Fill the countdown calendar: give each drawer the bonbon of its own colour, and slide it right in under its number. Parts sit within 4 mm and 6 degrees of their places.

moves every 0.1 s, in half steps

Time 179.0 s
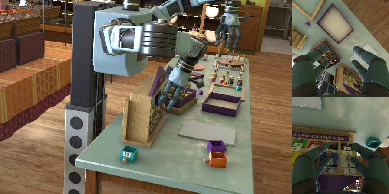C519 R525603560465593505486501401052t519466631i519534631m481533631r481467631e510537490 L594563654500600500544500410055t519536631i519465631m481465631r481536631e548524713

R481498505
R488498502
R496498501
R517498503500504500500
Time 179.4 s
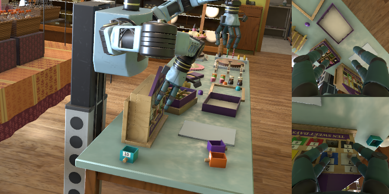C519 R524603561465593505486501401054t519465631i519535631m481535631r481466631e510537490 L594563654500600500544500410055t519536631i519465631m481465631r481536631e548524713

R535496504500508500500
R535496504
hold
hold
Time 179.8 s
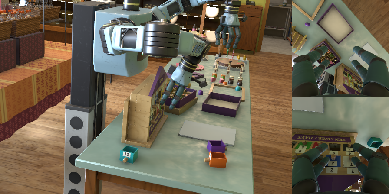C519 R529603561465593507483500401054t519465631i519535631m481535631r481465631e512537492 L594563655500600500544500410055t519536631i519465631m481465631r481536631e548524713

hold
hold
hold
R512498498500502500500t500505500i500495500m500495500r500505500
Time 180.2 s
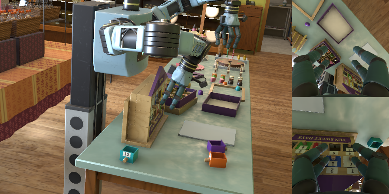C519 R529603561465593507483501401054t519465631i519535631m481535631r481465631e512537492 L594563654500600500544500410055t519536631i519465631m481465631r481536631e548524713

R529498501500508500500
R548502523500522500500t500505500i500495500m500495500r500505500
R563510549500536502500t500505500i500495500m500495500r500505500
R571518576501554504500t500502500
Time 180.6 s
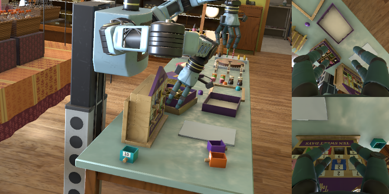C519 R536603565465593510472500404043t519471631i519530631m481530631r481470631e517538495 L594563654500600500544500410055t519536631i519465631m481465631r481536631e548524713

R576522591503568504500t500509498i500485497m500485497r500515497e563502553
R575524597505578505500t500504499i500494499m500494499r500506499e554508548
R572524596507584505500t500510498i500486496m500486496r500514496e546512543
R570526592511586506500t500497501i500505501m500505501r500495501e539520538
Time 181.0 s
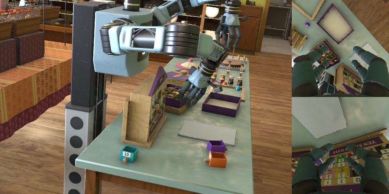C519 R550607581469591526434499425027t519477630i519521630m481520630r481479630e528539503 L594563655500600500544500410055t519536631i519465631m481465631r481536631e548525713

R567526590513586508500
R567526590520586509500
R570524592524586508500m500505501
R570524594525584504500
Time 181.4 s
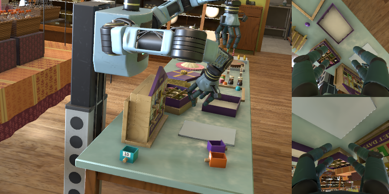C519 R563612598483586547406499467036t519474631i519526631m481525631r481474631e533543509 L594563655500600500544500410055t519536631i519465631m481465631r481536631e548525713

R570524592525578502500
R560522585524564500500
R553518575520550499500
R537512555514534498500
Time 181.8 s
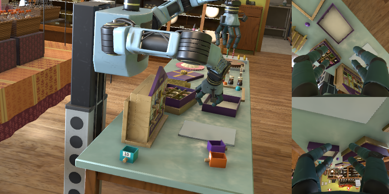C519 R575616614503579561400499506036t519474631i519526631m481526631r481474631e538545517 L594563655500600500544500410055t519536631i519465631m481465631r481536631e548525713

R524508537510522496500
R513504518
hold
hold
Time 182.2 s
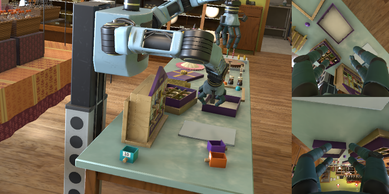C519 R579617619510577563401500516036t519474631i519526631m481526631r481474631e540545521 L594563655500600500544500410055t519536631i519465631m481465631r481536631e548525713

hold
R496498499500500500500
hold
B500503500
B500509500
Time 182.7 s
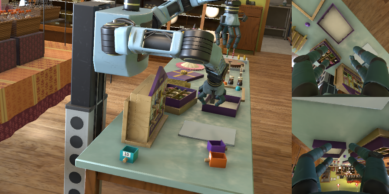C519 R578617619510577564401500516036t519474631i519526631m481526631r481474631e540545521 L594563655500600500544500410055t519536631i519465631m481465631r481536631e548525714

B500516500
B500523499
B500529499
B501534499
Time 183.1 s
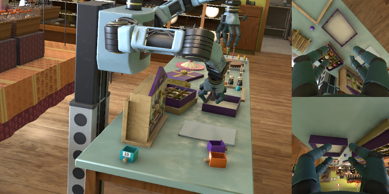C519 R581617629511577563401500516036t519474631i519526631m481526631r481474631e542545530 L597563665500600500544500410055t519536631i519465631m481465631r481536631e550525723

B501539500
B501544500
B500549499
B500553499
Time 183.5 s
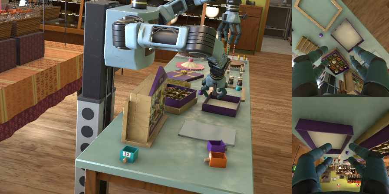C519 R586617648511577563401500516036t519474631i519526631m481526631r481474631e547545548 L602563684500600500544500410055t519536631i519465631m481465631r481536631e555525741

B501557499
B501559499
R500500500 B501561499
B501563499
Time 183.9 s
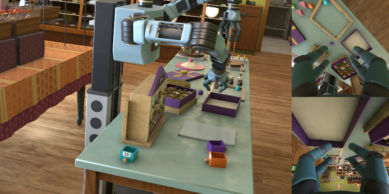C519 R593617674511577563401500517036t519474631i519526631m481526631r481474631e553545573 L609563710500600500544500410055t519536631i519465631m481465631r481536631e562525765

B501564499
B501564499
B501563499
B501562499
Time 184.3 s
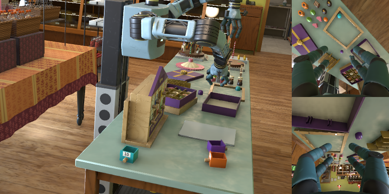C519 R600617701511577563401500517036t519474631i519526631m481526631r481474631e560545600 L616563737500600500543500410055t519536631i519465631m481465631r481536631e569525792

B501561499
B501558499
B500555499
B500551499
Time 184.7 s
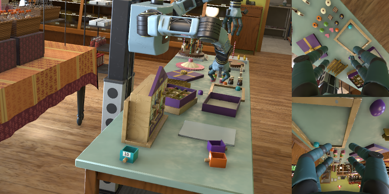C519 R607617724511577563402500517036t519474631i519526631m481526631r481474631e566545624 L623563760500600500543500410055t519536631i519465631m481465631r481536631e576524817

B501547499
B501542499
B500537499
B500532499
